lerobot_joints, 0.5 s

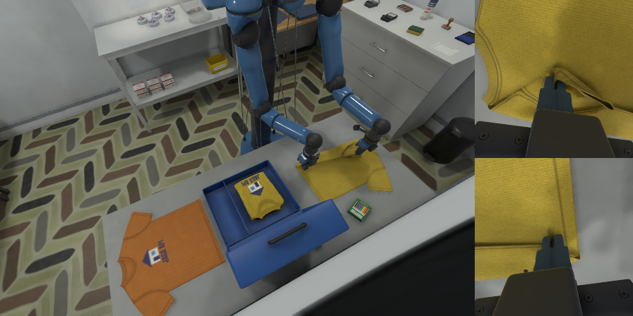R joints -14 10 89 0 -98 18, 487 -115 805, 0 0 -100, -6 -100 0, 3. L joints -4 25 68 0 -98 0, 567 185 812, -8 1 -100, -6 -100 0, 3. Torso joints 705. Base. Camera 875 -653 1823, -51 21 -83, 48 87 -8
{"right_j1.pos": -14.1, "right_j2.pos": 9.9, "right_j3.pos": 88.6, "right_j4.pos": -0.2, "right_j5.pos": -98.3, "right_j6.pos": 17.8, "right_grip.pos": 4, "left_j1.pos": -3.7, "left_j2.pos": 24.9, "left_j3.pos": 68.0, "left_j4.pos": -0.2, "left_j5.pos": -97.6, "left_j6.pos": 0.2, "left_grip.pos": 3, "t1.pos": 705.3, "forward.pos": 0.0, "left.pos": 0.0, "turn_left.pos": 0.0}

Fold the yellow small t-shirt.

{"right_j1.pos": -12.9, "right_j2.pos": 11.1, "right_j3.pos": 87.0, "right_j4.pos": -0.2, "right_j5.pos": -97.9, "right_j6.pos": 16.6, "right_grip.pos": 0, "left_j1.pos": -3.8, "left_j2.pos": 29.1, "left_j3.pos": 61.4, "left_j4.pos": -0.2, "left_j5.pos": -95.2, "left_j6.pos": 0.2, "left_grip.pos": 5, "t1.pos": 705.3, "forward.pos": 0.0, "left.pos": 0.1, "turn_left.pos": 0.0}
